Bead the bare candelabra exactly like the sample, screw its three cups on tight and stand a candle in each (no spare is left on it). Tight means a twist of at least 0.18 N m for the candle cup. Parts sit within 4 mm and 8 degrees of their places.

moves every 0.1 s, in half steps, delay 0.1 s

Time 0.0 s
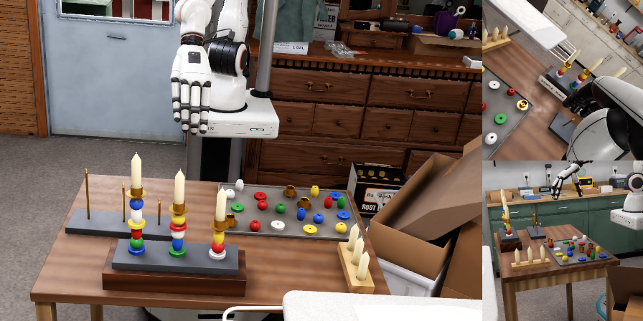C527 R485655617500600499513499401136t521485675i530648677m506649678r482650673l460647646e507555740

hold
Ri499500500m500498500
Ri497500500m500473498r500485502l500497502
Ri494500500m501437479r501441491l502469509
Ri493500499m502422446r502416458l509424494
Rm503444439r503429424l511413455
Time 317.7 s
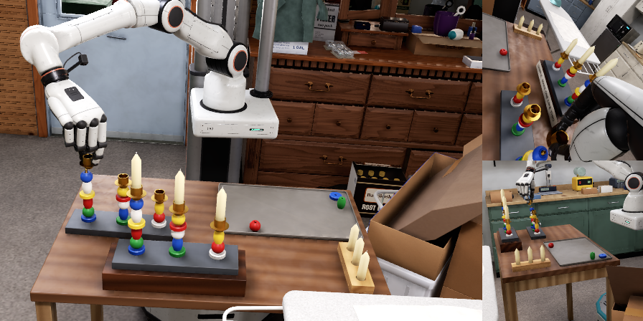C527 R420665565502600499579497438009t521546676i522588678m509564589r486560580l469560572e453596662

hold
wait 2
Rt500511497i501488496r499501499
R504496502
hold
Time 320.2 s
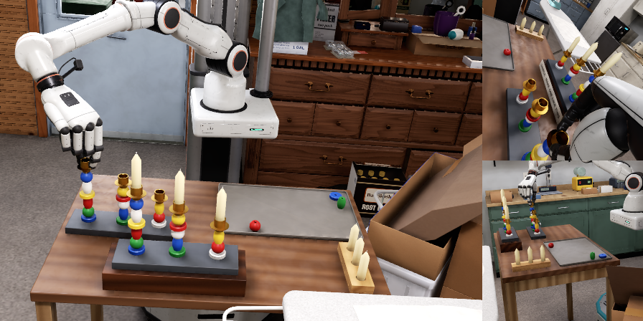C527 R418670569506600499578495438010t520545676i522589678m510564591r485560581l468560573e451597663

Rt492498500i508502500m500500504l501499503
Rt485503500i513497500m500500503r500500503l501500503
Rt483508500i515492500m500500503
Rt488510500i510491500r500500502l501500502
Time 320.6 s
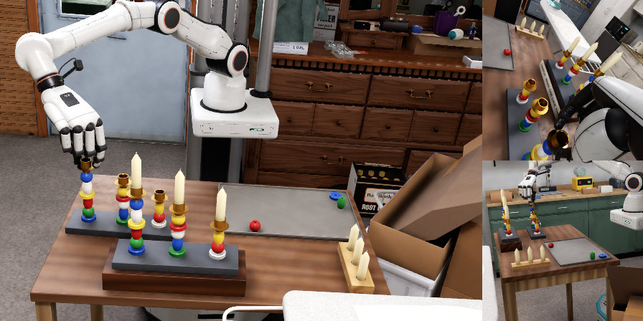C527 R418670569506600499578495438007t503546677i538586678m509564596r485559585l469559577e451597663

Rt498510500i503491499m500500502
Rt506511499i496490498r500499501
Rt511512499i494489497m500500501r500499501
Rt511507499i495494498m500500501l500500501
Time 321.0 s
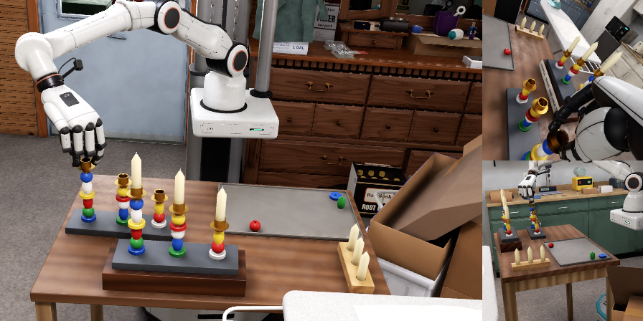C527 R417670569506600499578495438000t502553677i537578677m509564597r486559586l469559578e451597663

Rt511506499r500500501
Rt512506499i496496498m500500501
Rt512507499i495496498
Rt514507498i494496497
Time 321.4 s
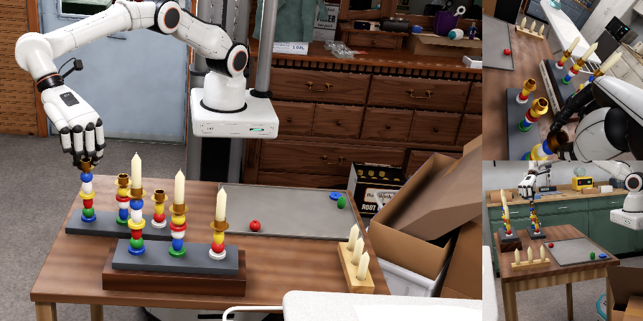C527 R418670569506600499578495438002t506549677i533582678m509564598r486559587l469559579e451597663

Rt514508497i493495497
Rt514509497i493494497r500500501
Rt512511497i494492497m500500501
Rt510512497
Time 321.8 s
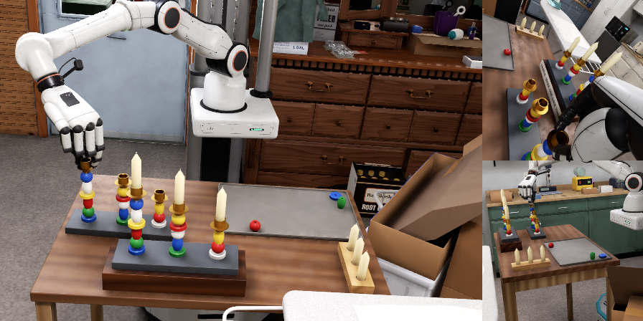C527 R418670569506600499578495438008t517545677i524586678m509564598r486559588l469559579e451597663

Rt503500499i497502500l501499501
Rt501496499i499505500
Rt499496499i500505500
Rt494498500i505503500
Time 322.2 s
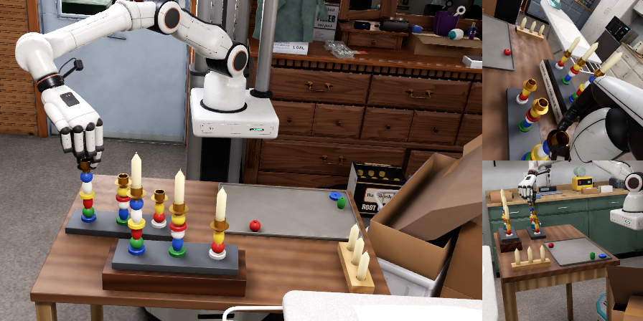C527 R418670569506600499578495438013t520542676i522590678m510564599r486559588l469558580e451597663

Rt488502500i512498500
Rt484507500i516493500
Rt486510500i513491500
Rt494510500i505491499
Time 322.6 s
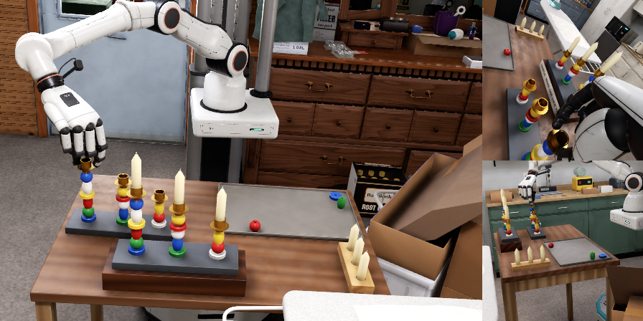C527 R418670569506600499578495438006t503547676i539585678m509564599r486559588l469558580e451597663

Rt503511499i498490498
Rt509511499i494489497
Rt511508500i495493499
Ri496495499
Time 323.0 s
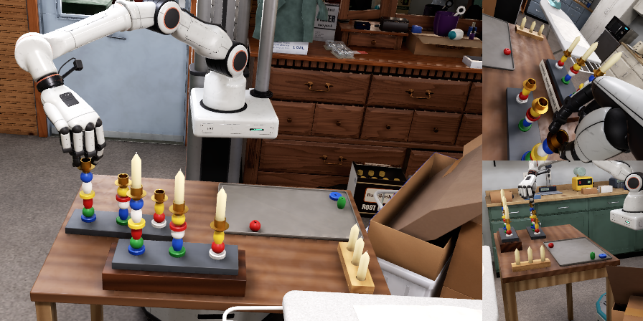C527 R417670569506600499578495438000t503553676i537578677m509564599r486559588l469558580e451597663

Rt511506499i496496498
Rt512507498i495496497
Rt513507498i494496497
Rt513508497i493495497
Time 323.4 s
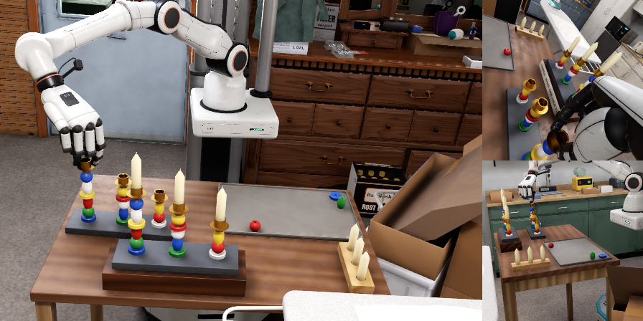C527 R417670569506600499578495438003t507549677i532582678m509564599r486559588l469558580e451597663

Rt513509497i493494497
Rt513510497i494493497
Rt511511497i496492497
Rt505500500i497502500
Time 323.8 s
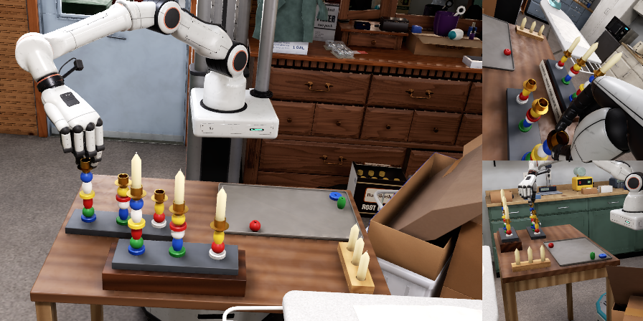C527 R418670569506600499578495438009t519545677i523587678m509564599r486559588l469558580e451597663

Rt502498499i498504500
Rt500496499i499505500
Rt497497500i502504500
Rt491500500i509500500
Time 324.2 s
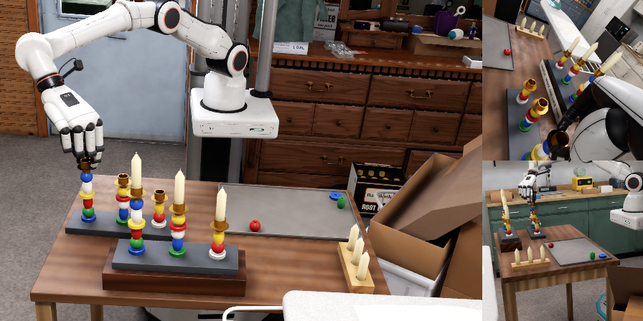C527 R418670568506600499578495438014t519542676i523591678m510564599r486559588l469558580e451597663

Rt485505500i515495500
Rt484510500i515491500
Rt490510500i509491500
Rt500510500i501491499
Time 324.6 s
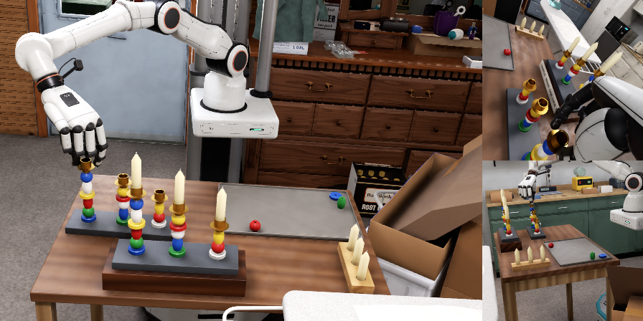C527 R418670569506600499578495438002t501550677i540582678m509564599r486559588l469558580e451597663

Rt508511499i495490498
Rt510511499i494489497
Rt511507499i496494498
Ri496495498
